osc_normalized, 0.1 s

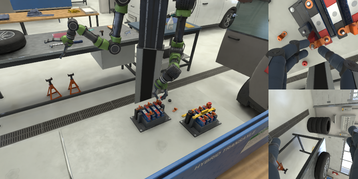R 338 -673 388, 44 -76 -47, 24 -41 88, 126, tips 0 -75 146, 12 74 147, -12 74 147. L 419 143 150, -4 5 -100, 9 -99 -6, 17, tips 0 18 145, 12 -15 146, -12 -17 147. Base. Camera 1377 127 911, -79 -14 -60, -20 98 3

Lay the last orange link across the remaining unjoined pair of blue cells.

[0.000, 0.000, 0.000, 0.000, 0.000, 0.000, -1.00, 0.000, 0.000, 0.000, 0.000, 0.000, 0.000, 0.000, 0.000, 0.000, -0.045, 0.132, -0.067, -0.001, 0.000, 0.053, 0.70, 0.000, 0.000, 0.000, 0.000, 0.000, 0.000, 0.000, 0.000, 0.000, 0.000, 0.000, 0.000]
